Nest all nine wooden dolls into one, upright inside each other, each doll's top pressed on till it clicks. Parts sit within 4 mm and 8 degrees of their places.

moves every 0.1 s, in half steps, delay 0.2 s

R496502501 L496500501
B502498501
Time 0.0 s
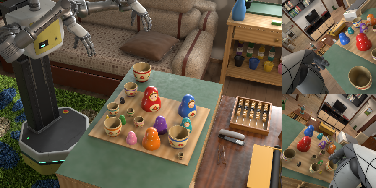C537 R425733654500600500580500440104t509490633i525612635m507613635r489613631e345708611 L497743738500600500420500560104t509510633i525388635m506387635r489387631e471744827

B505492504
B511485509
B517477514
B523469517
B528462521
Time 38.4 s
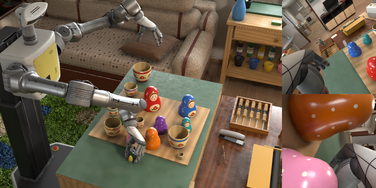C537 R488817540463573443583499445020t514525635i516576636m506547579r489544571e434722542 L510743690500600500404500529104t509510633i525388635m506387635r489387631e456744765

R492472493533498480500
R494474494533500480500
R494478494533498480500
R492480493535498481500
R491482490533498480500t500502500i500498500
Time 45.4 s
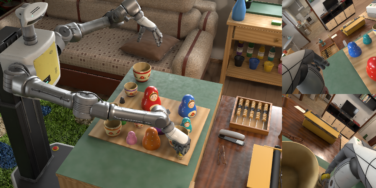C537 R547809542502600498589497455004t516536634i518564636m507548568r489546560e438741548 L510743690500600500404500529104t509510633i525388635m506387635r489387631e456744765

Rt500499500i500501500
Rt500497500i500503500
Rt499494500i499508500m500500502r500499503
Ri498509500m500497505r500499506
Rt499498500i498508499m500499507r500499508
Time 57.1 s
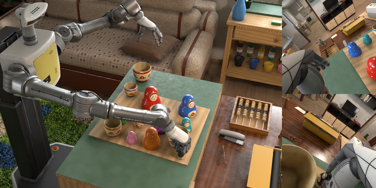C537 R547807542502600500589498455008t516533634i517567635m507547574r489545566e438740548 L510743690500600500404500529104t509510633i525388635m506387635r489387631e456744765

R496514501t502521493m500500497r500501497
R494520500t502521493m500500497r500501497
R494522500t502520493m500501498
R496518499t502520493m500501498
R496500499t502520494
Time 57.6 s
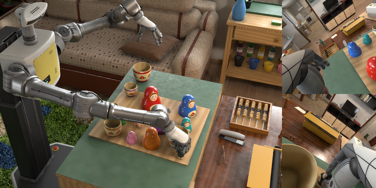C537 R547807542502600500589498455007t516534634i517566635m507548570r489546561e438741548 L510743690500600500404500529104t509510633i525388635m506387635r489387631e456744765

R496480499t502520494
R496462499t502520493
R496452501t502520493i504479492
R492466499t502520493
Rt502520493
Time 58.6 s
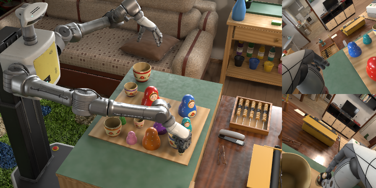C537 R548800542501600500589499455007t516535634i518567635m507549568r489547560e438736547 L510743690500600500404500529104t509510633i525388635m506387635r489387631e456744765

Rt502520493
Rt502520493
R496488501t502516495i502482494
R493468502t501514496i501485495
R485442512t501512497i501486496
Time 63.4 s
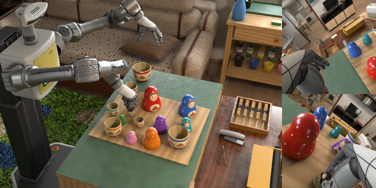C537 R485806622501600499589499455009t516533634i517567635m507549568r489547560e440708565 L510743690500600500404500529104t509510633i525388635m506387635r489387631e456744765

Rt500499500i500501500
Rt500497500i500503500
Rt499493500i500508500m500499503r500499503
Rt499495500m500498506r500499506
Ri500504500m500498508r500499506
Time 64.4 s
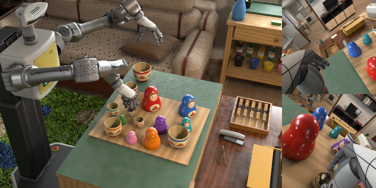C537 R485804622501600499589498455020t514525634i517576635m507547578r489544570e440708565 L510743690500600500404500529104t509510633i525388635m506387635r489387631e456744765

R479482469501500503500t500497500
R467490456m500500501
R461498448t500497500i500502500
R461502450
R467508456
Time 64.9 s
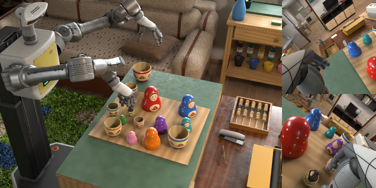C537 R480798615500600500589500455024t514523634i517579635m507547580r489543571e436702558 L510743690500600500404500529104t509510633i525388635m506387635r489387631e456744765

R474510467
R483508481
hold
hold
hold
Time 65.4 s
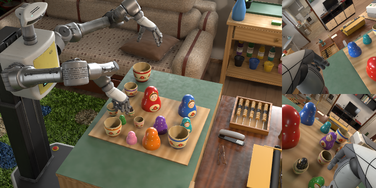C537 R474799607500600500589500455026t514521634i517580635m507547580r489543571e432701550 L510743690500600500404500529104t509510633i525388635m506387635r489387631e456744765

R498516499
R498530499
R496542499502500501500e511520510
R496544499e512522508
R498540499
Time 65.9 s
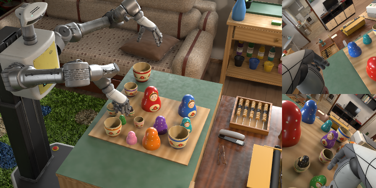C537 R474803607500600500589500455026t514521634i517580635m507547580r489543571e433703550 L510743690500600500404500529104t509510633i525388635m506387635r489387631e456744765

R498532499t500502500i499499500
R496518499t501505500i500495500
R496508499
Rt501504500i500495500
R498504499t501504500i500495500
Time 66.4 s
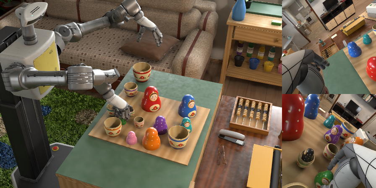C537 R474810607500600500589500455022t514524634i516578635m507547580r489543571e435708552 L510743690500600500404500529104t509510633i525388635m506387635r489387631e456744765

Ri500495500
Rt501503500i500495500
Rt500501500i499500500
Rt500507498i500493498m500500499r500500499
R498498499t501514496i502485495m500500497r500500497
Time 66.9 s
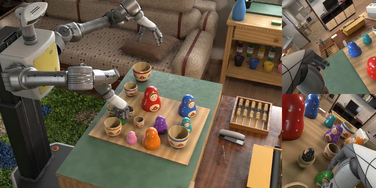C537 R474811607500600500589500455015t515528634i517572636m507547580r489543571e436709552 L510743690500600500404500529104t509510633i525388635m506387635r489387631e456744765

R498480499t501520494i503480493m500500496
R498458499t501519495i503481494r500500497
R501434504t501519494m500500497r500500497
R505422510t501519494m500500497r500500497
R513424522t501519494m500500497r500500497
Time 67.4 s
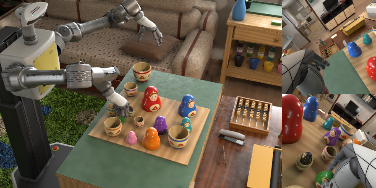C537 R474805607500600500589500455013t515530634i516570635m507547576r489543567e434706551 L510743690500600500404500529104t509510633i525388635m506387635r489387631e456744765

R523438532t501519495i503481494m500500497r500501497
R534464546t501518495m500500497r500501497
R539488552t501519495m500500497
R534504548t501519495m500500497r500501498
R524510534t501519494m500501498
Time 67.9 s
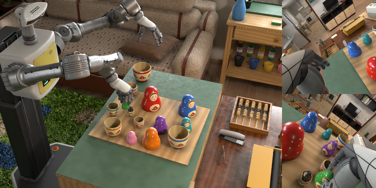C537 R481790616500600500589500455013t515530634i516570635m507547571r489544562e432696555 L510743690500600500404500529104t509510633i525388635m506387635r489387631e456744765

R511508517t500519494m500501498r500501499
Rt500519494m500501499r499502499
Rt500519495
Rt500519495
R496504499t500519495
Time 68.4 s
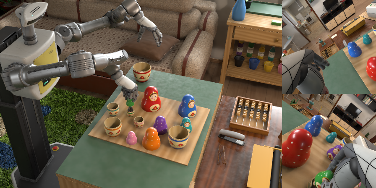C537 R485791622500600500589501455013t515530634i516570635m507548568r489546560e436699562 L510743690500600500404500529104t509510633i525388635m506387635r489387631e456744765

R498516499499500497500t500519494
R498530499t500519494
R496534499t500519494
R496530499t500519494
R496528499t500519494
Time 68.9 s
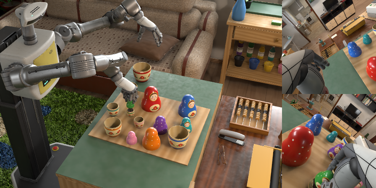C537 R485795622501600500589499455013t515530634i516570635m507548568r488547560e437701563 L510743690500600500404500529104t509510633i525388635m506387635r489387631e456744765

R498526499t500519494
R498524499t500519494
R496524499t500519494e505508510
R496526499t500519494
R496524499t500519494
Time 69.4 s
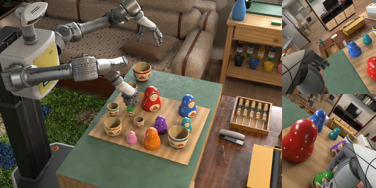C537 R485801622501600500589499455013t515530634i516570635m507548568r488547560e439705564 L510743690500600500404500529104t509510633i525388635m506387635r489387631e456744765

R496520499t499518495
R497516497t499518495
R497498497t499518495
R496478499t499518495
R498462499t499519495
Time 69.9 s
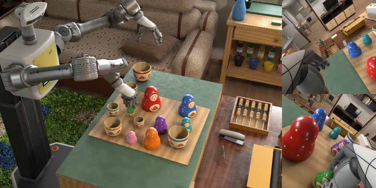C537 R485803622501600500589499455013t515530633i516570635m507548568r488547560e439706565 L510743690500600500404500529104t509510633i525388635m506387635r489387631e456744765

R496452499t499519494
R494468498t499519494
R496488499t499519494
Rt499519494
Rt499519494
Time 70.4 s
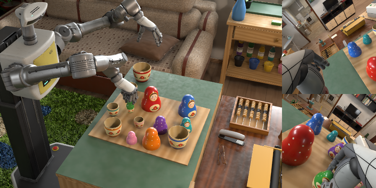C537 R485795622501600500589499455013t515530634i516570635m507548568r488547560e437701563 L510743690500600500404500529104t509510633i525388635m506387635r489387631e456744765

Rt499519494
Rt499519494
Rt499519494
R499490496500502500500t499519494
R502476488500506500500t499519494
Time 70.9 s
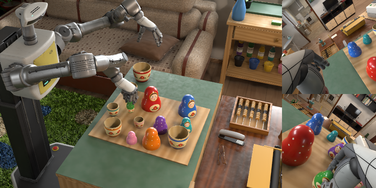C537 R485795622501600500589499455013t515530634i516570635m507548568r488547560e437701563 L510743690500600500404500529104t509510633i525388635m506387635r489387631e456744765

R513466469500510500500t498519494
R527464444500514500500t498519494
R535472426500514500500t498519494
R540484419500516500500t498519494
R535494427500514500500t498519494
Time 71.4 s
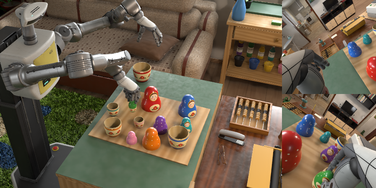C537 R490788614501600500585499448013t515530634i516570635m507548568r488547560e434698559 L510743690500600500404500529104t509510633i525388635m506387635r489387631e456744765

R526500446500510500500t498519494
R513502469500506500500t498519494
Rt498519494
R499502497t498519494
Rt498519494
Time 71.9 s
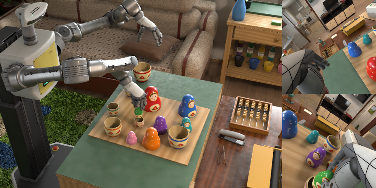C537 R497787600500600500580500440013t515530634i516570635m507548568r488547560e431699551 L510743690500600500404500529104t509510633i525388635m506387635r489387631e456744765

Rt498519494
Rt498519494
R496512499t498519494
R498528499501500498500t498519494
R499542497t498519494
R499548497t498519494
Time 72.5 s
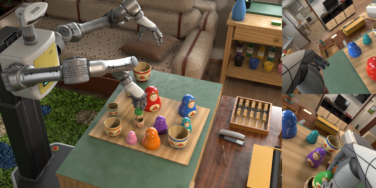C537 R497788600500600500580500440013t515530634i516570635m507548568r488547560e432699551 L510743690500600500404500529104t509510633i525388635m506387635r489387631e456744765

R496544499t497519494
R496534499t497519494
R496526499t497519494
R498524499t497517495i503482495
R498518499t499508498i502492498
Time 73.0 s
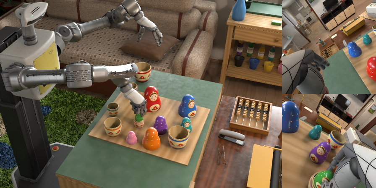C537 R497798600500600500580500440013t515530634i516570635m507548568r488547560e434705552 L510743690500600500404500529104t509510633i525388635m506387635r489387631e456744765

R498510499t500499500i500500499
Ri500501500
R496502499
Rt500499500i500501500
Rt500498500i500501500
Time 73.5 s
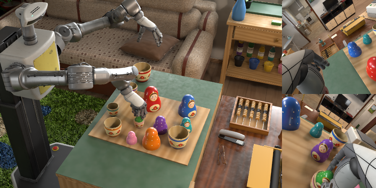C537 R497802600501600500580500440016t515528634i516572635m507548568r488547560e435708552 L510743690500600500404500529104t509510633i525388635m506387635r489387631e456744765

Rt499494500i500505500m500499502r500499502
Rt499494500i500507500m500499506r500498505
R498502499m500500506r500499506
R498500499m500500507r501499506
R496484499m499500506r501499505
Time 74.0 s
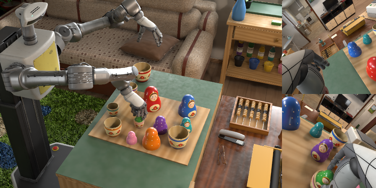C537 R497802600501600500580500440024t514523634i516579635m507547572r488545564e435708552 L510743690500600500404500529104t509510633i525388635m506387635r489387631e456744765

R496462499t500499500i500501500m499499505r500498504
R494454492r500499503
R490460480t500498500i500502500
R483478452t500497500i500502500e472476465
R475494423t500498500
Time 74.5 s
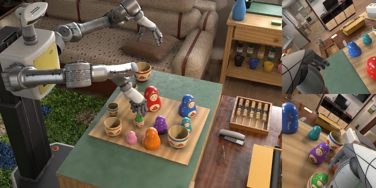C537 R497795599501600500580499440027t514521634i516581635m506547580r489543571e434704551 L510743690500600500404500529104t509510633i525388635m506387635r489387631e456744765

R467506403t500497500i500503500
R463512395
R468514412
R476514436
R487512466499502502500
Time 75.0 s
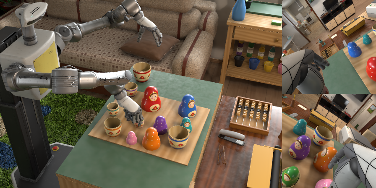C537 R490794578501600500580499440032t513517634i516585635m506547580r489544571e423701536 L510743690500600500404500529104t509510633i525388635m506387635r489387631e456744765

hold
hold
hold
R497514497
R497532497
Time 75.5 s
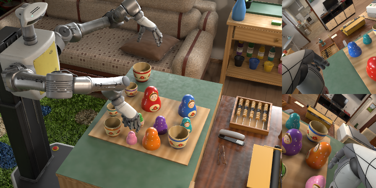C537 R488796572500600500580500440033t513517634i516585635m506547580r489544571e419702530 L510743690500600500404500529104t509510633i525388635m506387635r489387631e456744765

R496546499
R498550499
R498544499
R498534499t500502500i500499500e512512508
R496520499t501505500i500495500e506502506
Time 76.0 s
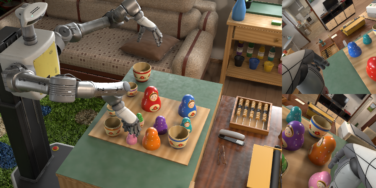C537 R488805572500600500580500440033t513517634i516585635m506547580r489544571e421706530 L510743690500600500404500529104t509510633i525388635m506387635r489387631e456744765

R496508499e503502503
R498504499i500496500
R498504499t501502500i500496500
Rt500502500i499496500
Rt500503500i499496500
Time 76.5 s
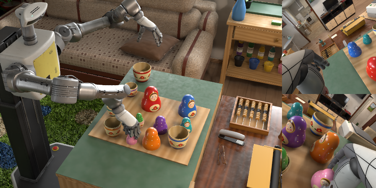C537 R488809572500600500580500440025t514522634i517580635m506547580r489544571e423709531 L510743690500600500404500529104t509510633i525388635m506387635r489387631e456744765

Rt501503500i500496500
Rt500503500i500495500
R498496499t500499500i500499500
R497474501t500509499i501490498m500501499r500500499
R498448506t502520496i503481495m501500497r500500497
R503424520t503527492i504475492m501500496
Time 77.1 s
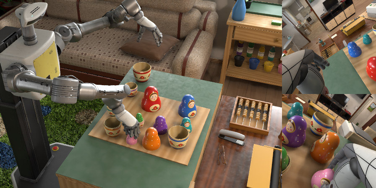C537 R488808572500600500580500440021t514524634i516576636m506546579r489544571e423709531 L510743690500600500404500529104t509510633i525388635m506387635r489387631e456744765

R511410540t502525492i503475492r500500497
R519416564t502526492i503473491m500500497r500500497
R524430581t502526492m500500497r500500497
R526448592t503526492m500500497r500500497
R527464590t502526492m500500497r500501497e536482572
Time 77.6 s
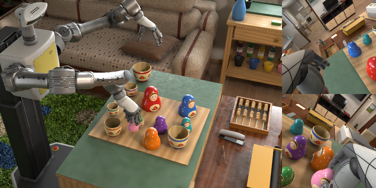C537 R490790580500600500580500440018t515527634i516575635m507547575r489544567e422699535 L510743690500600500404500529104t509510633i525388635m506387635r489387631e456744765

R520488569t502526492m500500497r500501497
R512506545t502526492m500500497r500501497
R503512520t502526492m500501498r500501498
Rt502526492m500501498
Rt502526492m500501499r500502499
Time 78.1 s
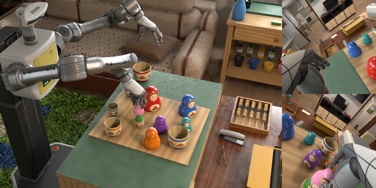C537 R497782599500600500580500440018t515526634i517574635m507547570r489545562e430696550 L510743690500600500404500529104t509510633i525388635m506387635r489387631e456744765

Rt503526492m500501499
R498504499t503526492
R499520497t503526492
R497538497t503526492
R497548497t503526492
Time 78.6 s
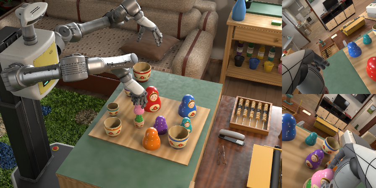C537 R497783600500600500580500440019t515526634i517574635m507548568r489547560e430696551 L510743690500600500404500529104t509510633i525388635m506387635r489387631e456744765

R496546499t503526492
R496538499t503526492
R496530499499498497500t503526492
R496528499t503526492
R496528499500500500500t503526492
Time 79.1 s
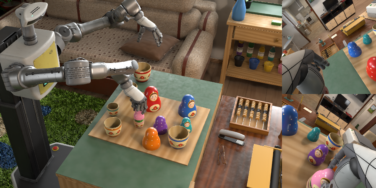C537 R497793600500600500580500440019t515526634i517574635m507549568r489547560e433702552 L510743690500600500404500529104t509510633i525388635m506387635r489387631e456744765

R498526499t503526492
R499522497t503526492
R497520497t503526492
R497516497t503526492
R499498497t503526492
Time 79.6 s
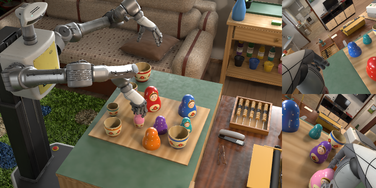C537 R497799600500600500580499440019t515526634i517575635m507549568r489547560e435705553 L510743690500600500404500529104t509510633i525388635m506387635r489387631e456744765

R499478497t503526492
R496462499t503527492
R494452500t503527492
R494468500t503527492
R496488499t503527492
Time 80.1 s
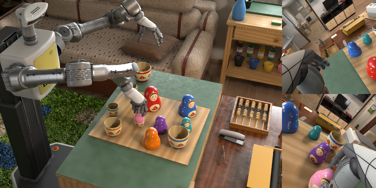C537 R497795600500600500580500440019t515526634i517574635m507549568r489547560e434703552 L511743690500600500404500529104t509510633i525388635m506387635r489387631e456744765

Rt503527492
Rt503527492
Rt503527492
Rt503527492
Rt503527492
